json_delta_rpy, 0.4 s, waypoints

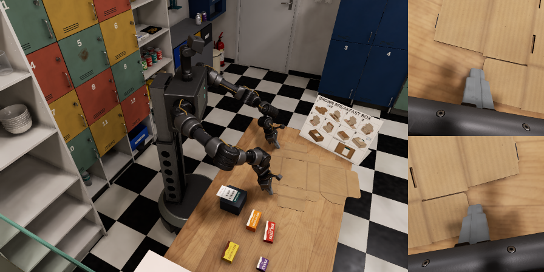R 593 -364 15, 36 -4 -93, -9 -100 1, 0. L 631 32 16, 49 -4 -87, -10 -100 0, 0. Base. Camera 474 -1444 1305, -18 75 -64, 98 20 -3

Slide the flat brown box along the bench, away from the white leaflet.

{"right": {"position": {"x": -53.7, "y": 41.7, "z": -0.2}, "rotation": {"roll": 1.1, "pitch": 7.3, "yaw": 1.3}}, "left": {"position": {"x": -62.2, "y": 39.6, "z": -0.7}, "rotation": {"roll": 0.7, "pitch": 9.2, "yaw": 1.7}}}
